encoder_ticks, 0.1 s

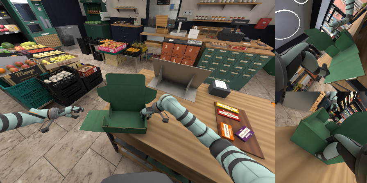R joints 34 32 -30 104 90 -87 -4, 441 -72 891, 2 6 -100, 25 97 7, 4, tips 14 28 104, 23 43 105, 3 47 105. L joints 65 78 -101 77 3 75 25, 469 316 934, 21 -63 -74, -23 71 -67, 22, tips 14 -15 91, 13 -63 91, 5 -37 62. Torso joints 283. Base. Camera 124 -3 1418, 74 -5 -67, -6 -100 1
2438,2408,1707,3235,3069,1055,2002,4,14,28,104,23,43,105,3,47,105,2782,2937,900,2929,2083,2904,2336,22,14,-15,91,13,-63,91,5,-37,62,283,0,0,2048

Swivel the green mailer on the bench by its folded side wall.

2455,2421,1724,3182,3131,1040,1927,0,16,50,95,16,30,98,4,41,102,2782,2937,900,2929,2083,2904,2336,23,14,-15,91,13,-64,91,5,-37,62,283,0,0,2048
